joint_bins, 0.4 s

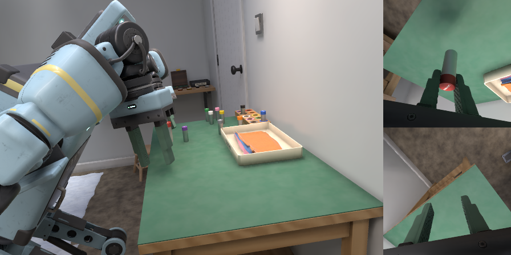R joints 144 79 -72 121 104 -115 -17, 398 -407 986, 14 -7 -99, -87 47 -16, 45. L joints 143 19 -82 117 -88 73 -136, 426 -56 950, 25 -41 -88, 85 53 -1, 22. Torso joints 263. Base. Camera 433 -901 1178, 7 96 -27, 99 -11 -11

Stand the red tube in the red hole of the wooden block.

128 128 128 128 128 128 128 104 128 128 129 127 129 129 127 41 128 128 128 128
